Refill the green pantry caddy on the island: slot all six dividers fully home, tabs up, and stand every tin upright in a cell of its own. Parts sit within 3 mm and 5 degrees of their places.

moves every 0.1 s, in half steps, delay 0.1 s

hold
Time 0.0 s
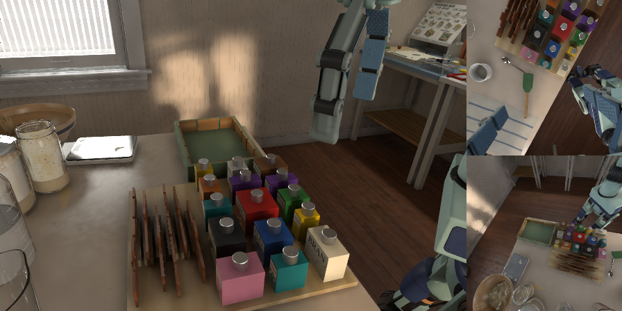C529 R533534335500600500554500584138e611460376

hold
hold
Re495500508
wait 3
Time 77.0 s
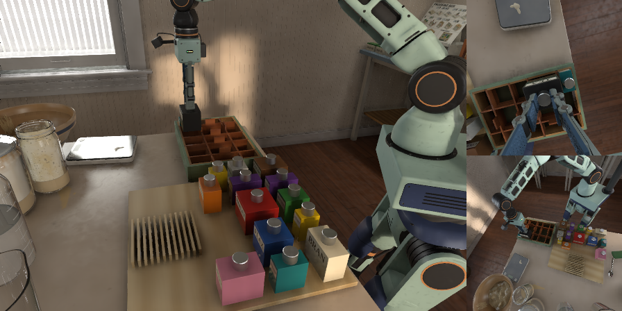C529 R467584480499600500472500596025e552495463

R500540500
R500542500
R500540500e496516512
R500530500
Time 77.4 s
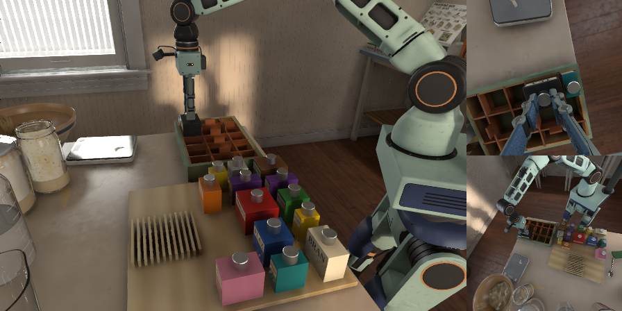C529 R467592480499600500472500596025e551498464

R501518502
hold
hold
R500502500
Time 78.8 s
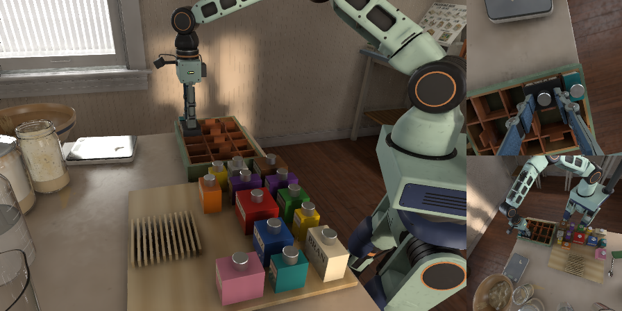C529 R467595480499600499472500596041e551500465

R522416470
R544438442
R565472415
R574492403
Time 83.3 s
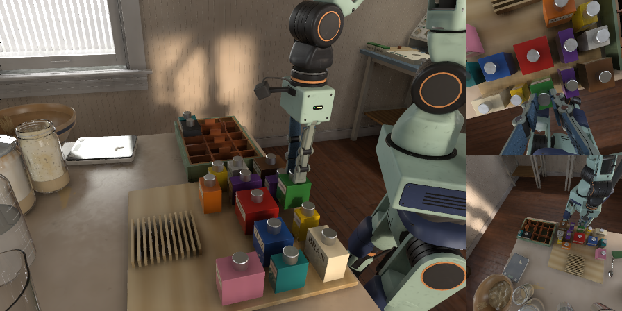C529 R534584392500600500473500596025e594460421

R449436559
R430464581
R423484589
R425494588
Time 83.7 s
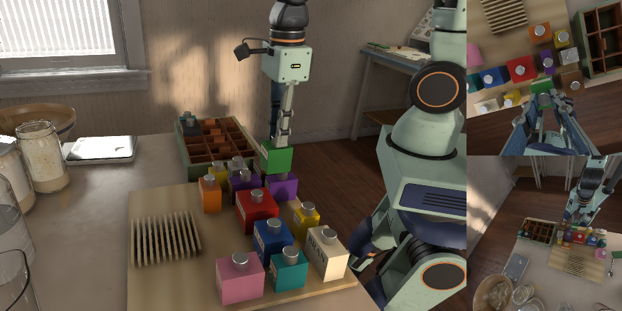C529 R522572405501600499473501596025e599459420

R426498590e441520564
R425502588e442524566
R423504589
R422504588
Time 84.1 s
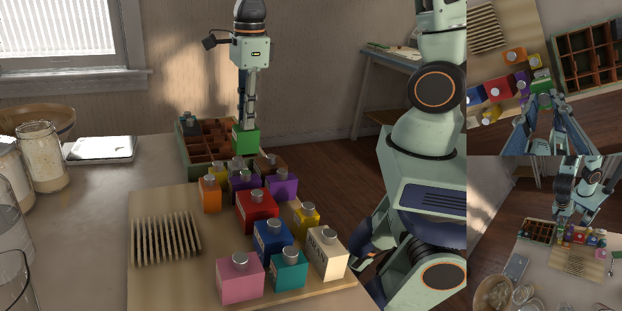C529 R506571425501600499473501596025e586463433

R425506588
R425508588
R423512589
R422516588
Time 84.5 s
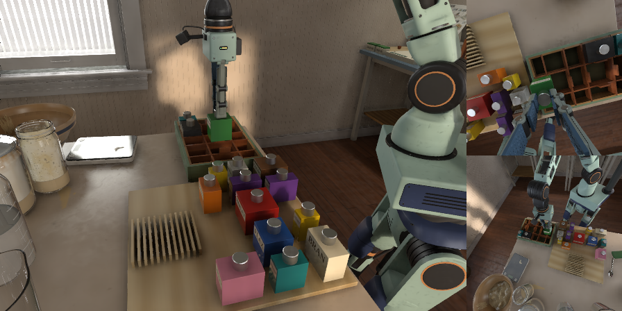C529 R490573444501600499473501596025e573471445

R425522584
R436532575
R448540560
R469540533
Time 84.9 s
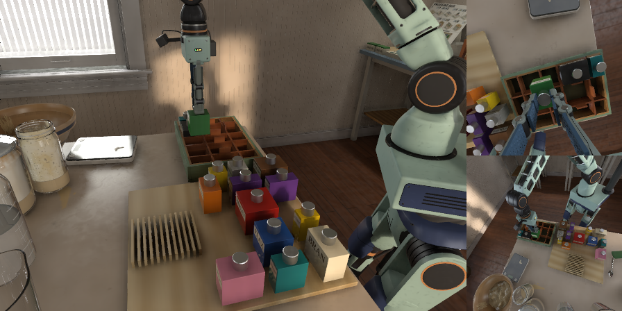C529 R475579461501600499473501596025e560483455

R489532509
R499516498
hold
R500500500
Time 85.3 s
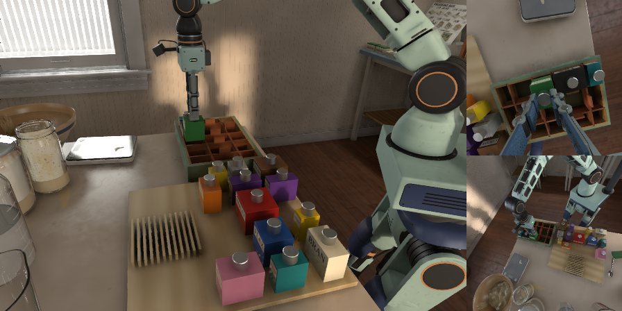C529 R472584464500600500473500596025e556488457

hold
R500500500
R500506500
R500516500
R500526500
R500534500e492514510
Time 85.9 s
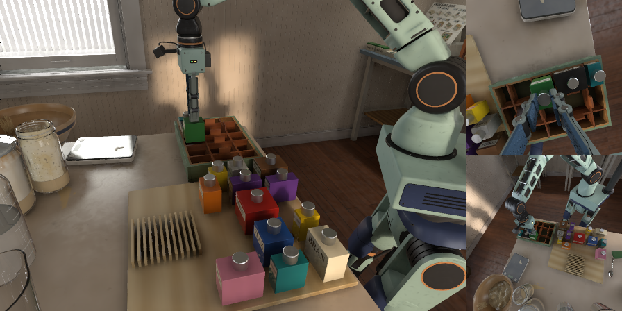C529 R472586464500600500473500596025e555489457

R502540499e490516511
R502542499e491514508
R500532500e491512505
R500520500e495508503
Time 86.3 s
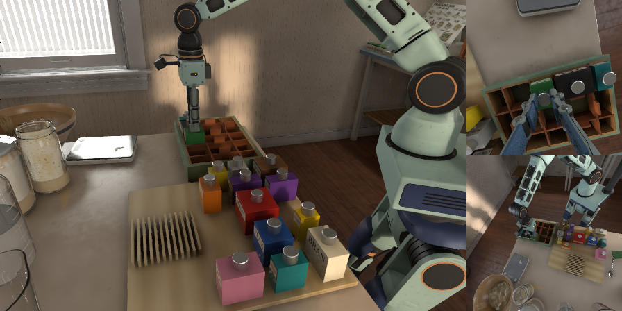C529 R472594464500600500473500596025e554492459

hold
hold
R500502500502500499516
hold
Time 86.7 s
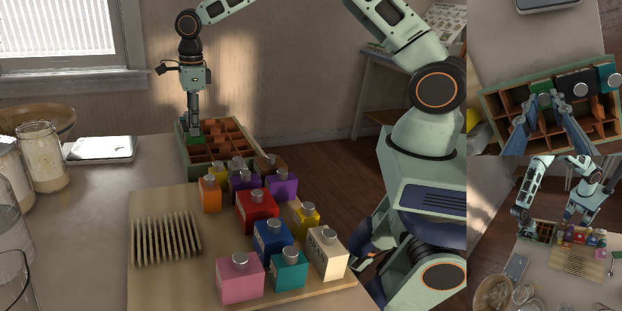C529 R472597464500600500473500596025e553493460

R500502500
hold
hold
hold
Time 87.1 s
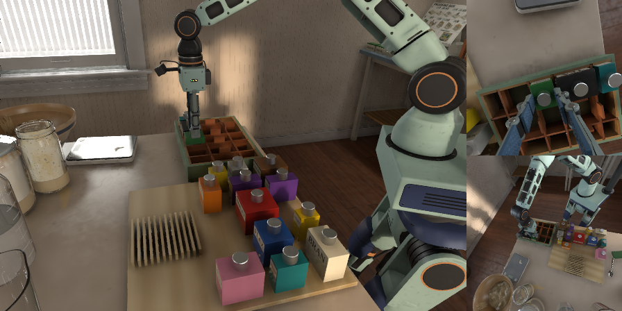C529 R472597464500600500473500596041e553493459

R500478500
R501452497
R508424486
R515414467
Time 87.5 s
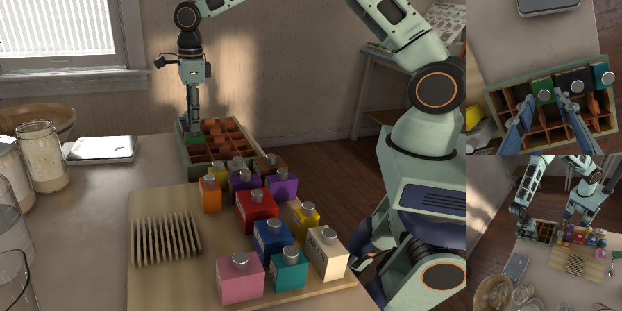C529 R472590463500600500473500596041e554491458

R532438433
R547474401
R553492388
R554496385e534460460
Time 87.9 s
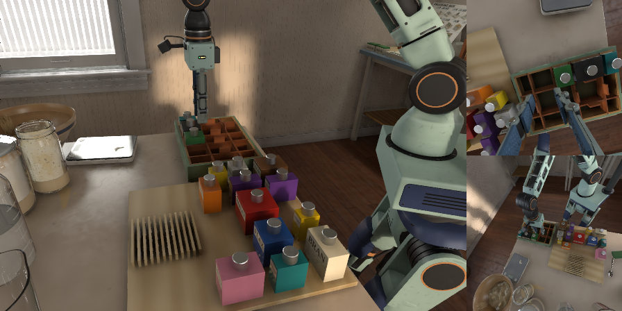C529 R480579447500600501473499596041e562480451

R555500387
R555500387497500499500
R554500385
R555500387
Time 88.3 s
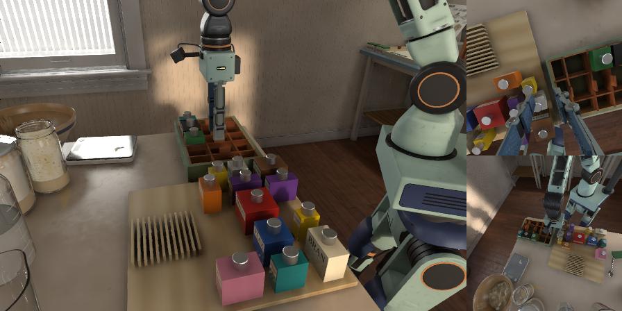C529 R492579422499600500473499596041e569472441

R555500387499498498500
R553502388
R553504388
R553506388
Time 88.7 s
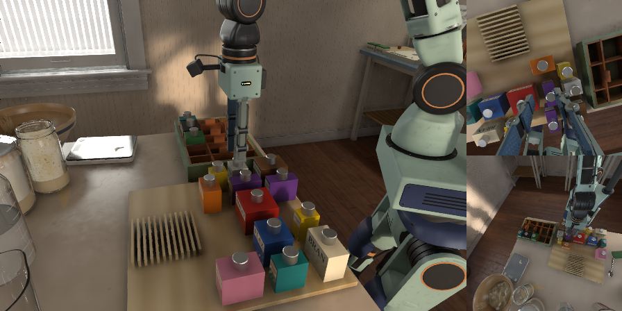C529 R504579397500600501472499596041e574467431

R553510388
R551516389
R548526398
R541534414e473512475
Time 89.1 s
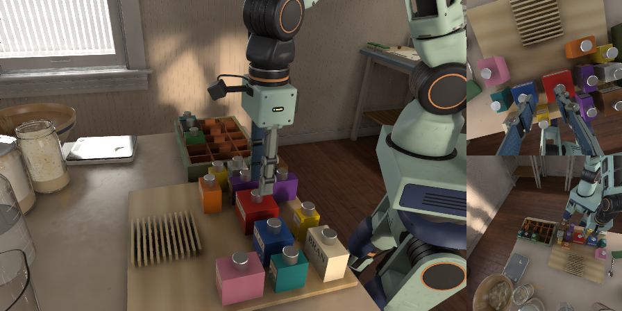C529 R516582373500600501472499596041e574467422

R526536447e473512483
R511530477e481510493
R505518492e490506499
R500506500498500501500
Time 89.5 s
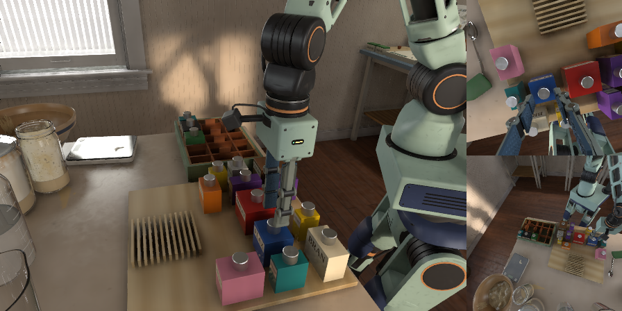C529 R521589363500600501472500596041e568469417

hold
hold
R500510500
R498522501
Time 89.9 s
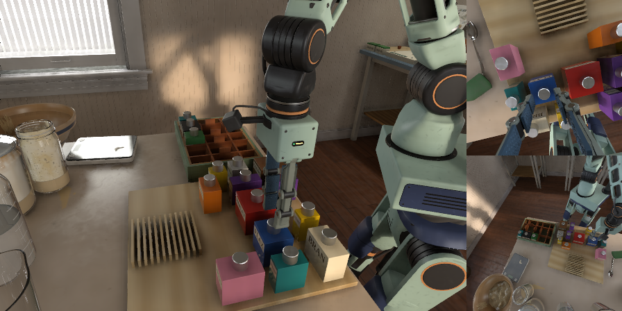C529 R521590363500600500472500596041e568469417

R498530501
R500528500
R500518500
R500508500
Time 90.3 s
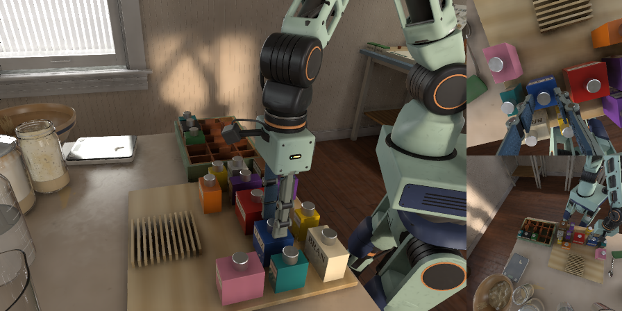C529 R520596363500600500472500596041e565471417

R500502500
hold
R500500500500500500460
hold
hold
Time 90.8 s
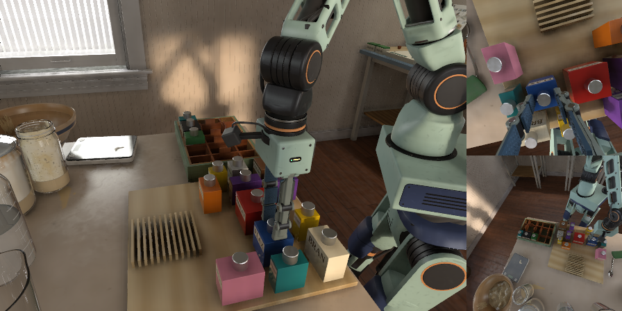C529 R520596363500600500472500596041e564472416

hold
hold
hold
hold
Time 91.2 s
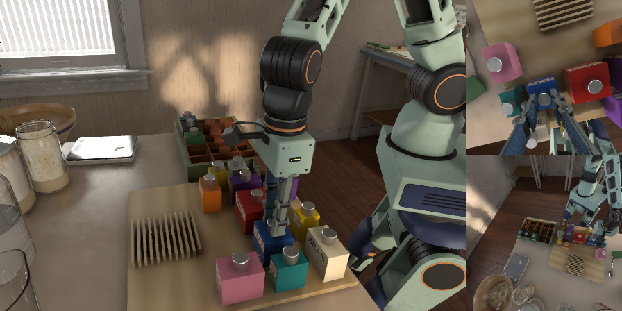C529 R520596363500600500472500596025e564472416

hold
R500480500
R498454501
R498422504
R496404512
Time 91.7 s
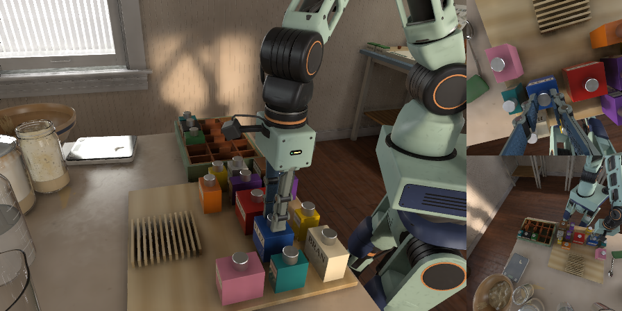C529 R520591363500600500473500596025e567470417

R478414541
R461440573500500500500
R450470594
R448488602
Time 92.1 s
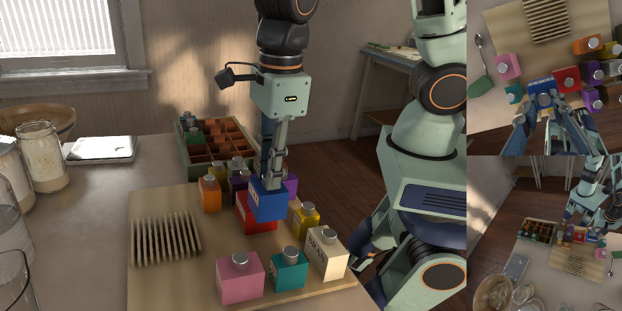C529 R516574372499600499472500596025e578465421

R448498602e488506538
R446500603
R447500605
R449500604
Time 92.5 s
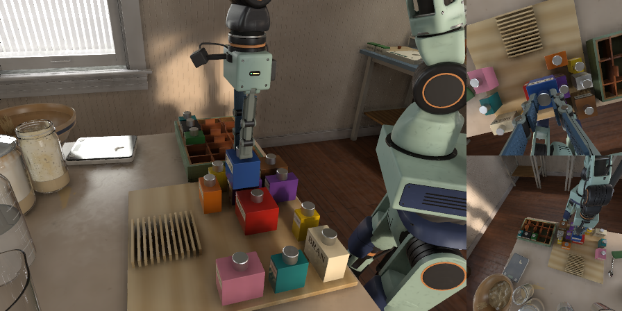C529 R504572394500600499472501596025e577466429

R448500602
R448502602502500499500
R448504602
R446508603
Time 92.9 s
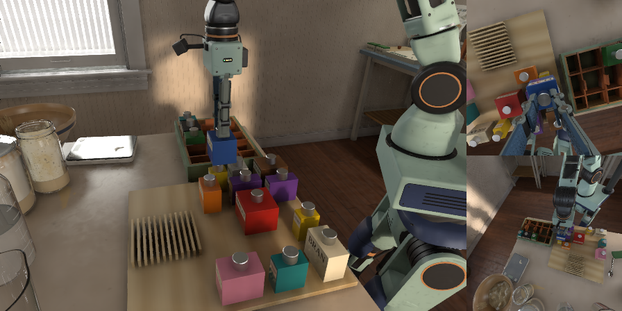C529 R493573417500600499472501596025e572469437

R447512601
R449516597
R456528588
R463540574
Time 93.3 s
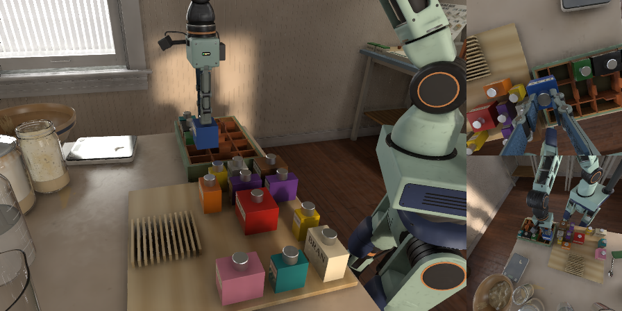C529 R481575439501600499472501596025e564477446

R478540541
R493532511e489516513
R499516498
hold
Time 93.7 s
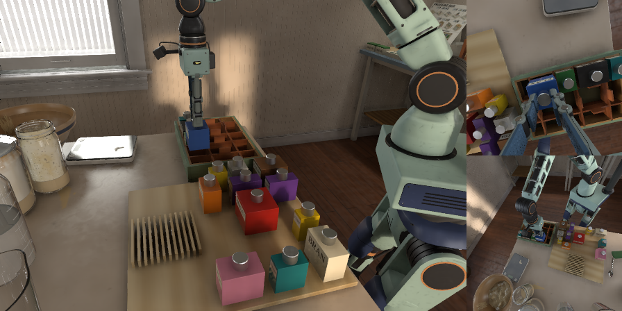C529 R476583449500600500472501596025e558483452

hold
hold
hold
R502508499
R502516499
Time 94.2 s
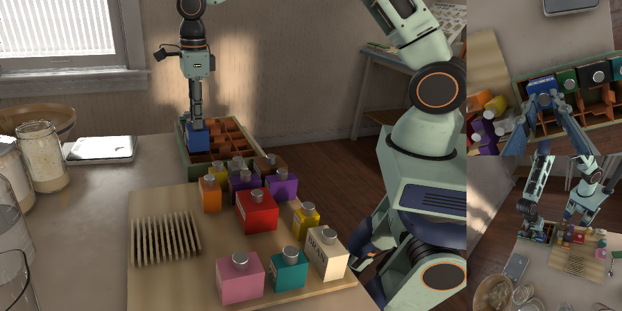C529 R476584449500600500472500596025e558483452

R502526499
R500532500
R500540500
R500544500
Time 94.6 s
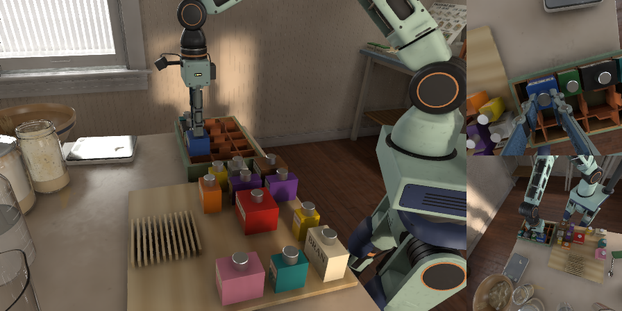C529 R476590449500600500472500596025e557485453

R502534499
R500518500
R500506500
hold
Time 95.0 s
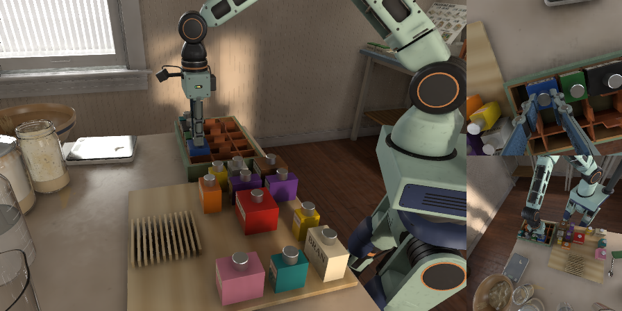C529 R476597449500600500472500596025e555487453

hold
R500502500500500500516
hold
hold
hold
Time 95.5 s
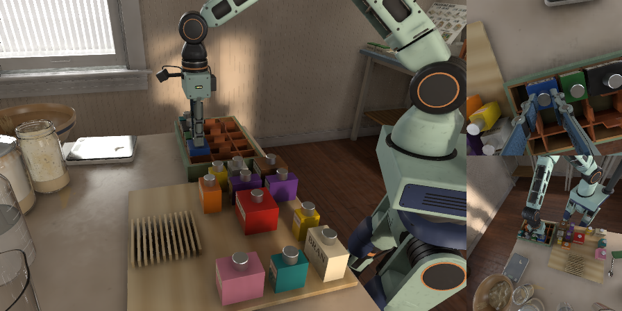C529 R476597449500600500472500596031e555487453

hold
hold
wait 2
R500478500
R501452497
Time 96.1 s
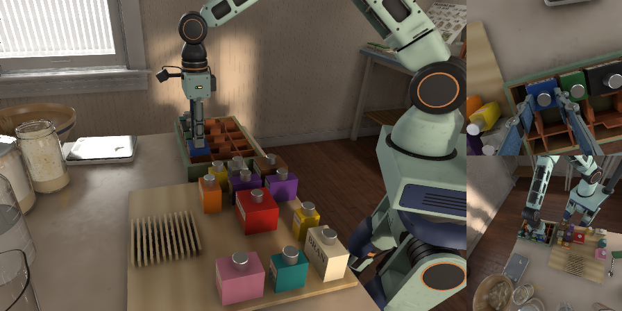C529 R476596449500600500472500596041e555487453

R510428478
R522420451
R538440420
R549468397
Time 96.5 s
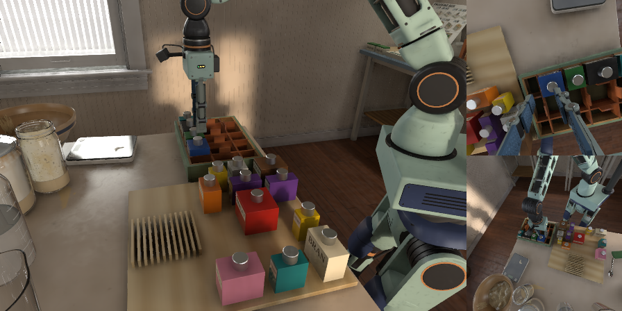C529 R480581442499600500472500596041e560480449

R553488388e530466458
R554498385e525472461
R555500387
R552500386
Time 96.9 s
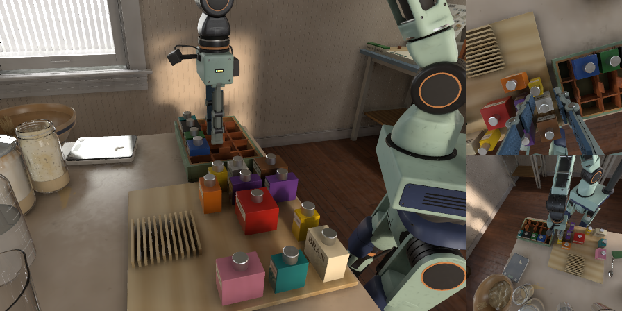C529 R491579417500600501472499596041e568472439

R553500388
R555500387
R555500387
R552502386
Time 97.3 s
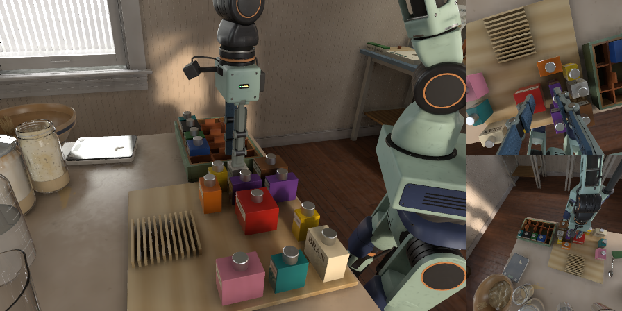C529 R503579393500600501472499596041e572468429

R552504386
R553506388
R555512387498500501500
R552518390e480510463
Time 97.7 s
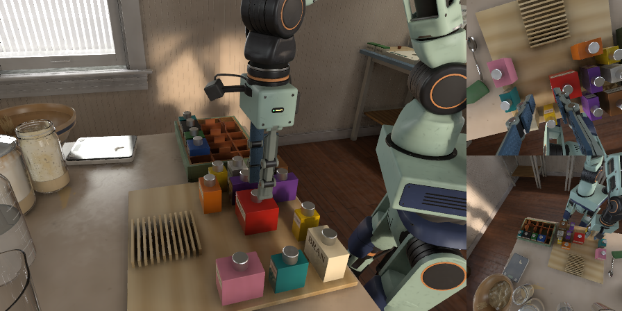C529 R515580368500600501472499596041e572467420

R546526399
R538532413
R525534445
R513530476
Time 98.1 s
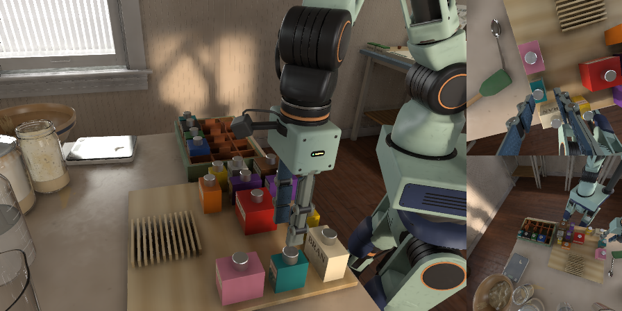C529 R525586347499600501472499596041e567470411

R504518495
hold
R500500500
hold
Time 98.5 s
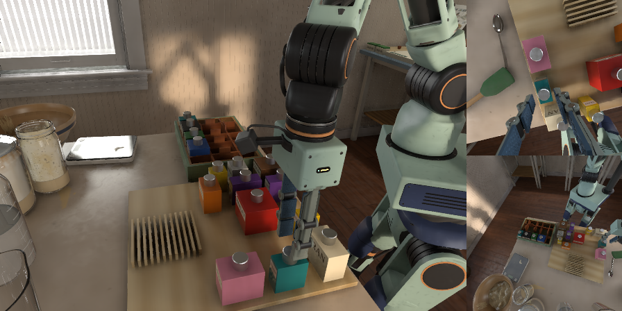C529 R525589346499600500473500596041e564472409

R500502500
R500512500
R502522499499500498500
R501528497
R500526500
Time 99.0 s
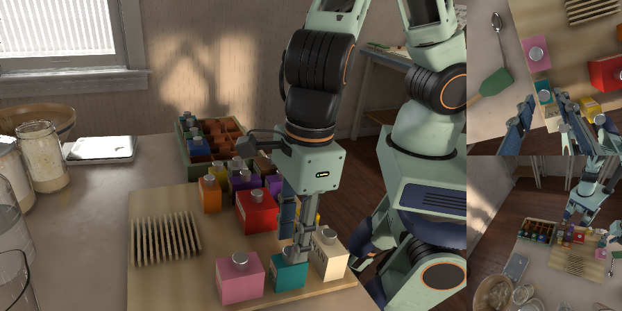C529 R526592346500600500472500596041e563473408

R500518500
R500510500
hold
hold
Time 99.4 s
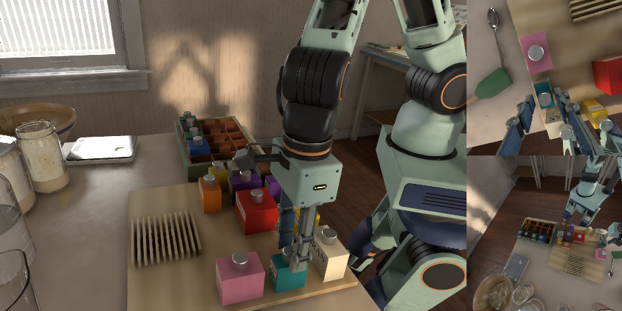C529 R526596345500600500473500596041e561474407

R500498500500500500460
hold
hold
hold
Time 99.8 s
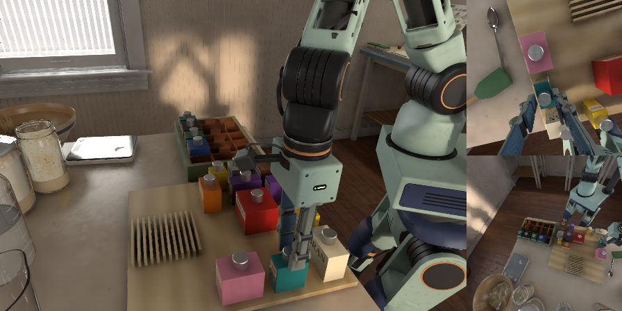C529 R526596345500600500473500596027e561474407

hold
hold
hold
hold
R500480500
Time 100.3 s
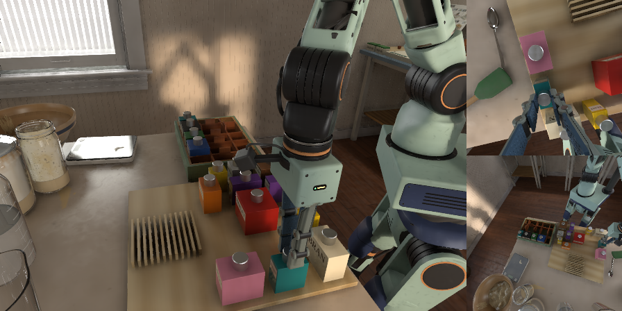C529 R526596345500600500473500596025e561474407

R498456504
R489430521
R479418543
R466432570
